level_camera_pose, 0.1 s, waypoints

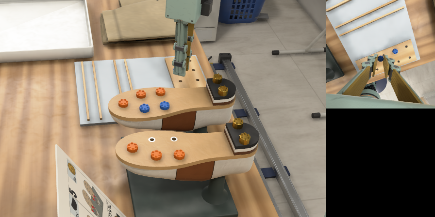R 89 797 1209, -1 100 0, 33 0 94, 20. Base. Camera 1737, 3 62 79, 100 -5 0
R522699552499600500533500594020 B500500500

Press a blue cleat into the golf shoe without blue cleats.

R522687535500600500533500594009 B500501500
